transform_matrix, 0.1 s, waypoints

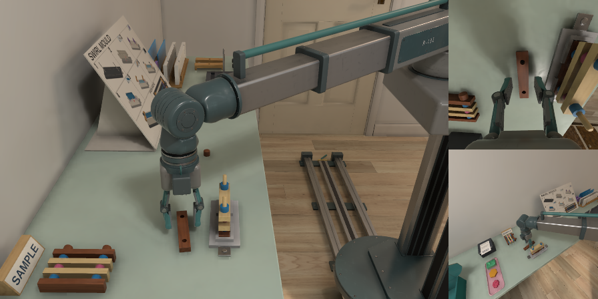R 727 470 37, 0 0 -100, -99 -15 0, 42. Camera 649 1088 554, 0 -86 -50, -100 0 1
matrix: 0.148 -0.989 0.003 0.727 -0.989 -0.148 0.000 0.470 0.001 -0.003 -1.000 0.037; gripper: 0.042

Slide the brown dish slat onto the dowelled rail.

matrix: 0.148 -0.989 0.003 0.727 -0.989 -0.148 0.000 0.471 0.001 -0.003 -1.000 0.024
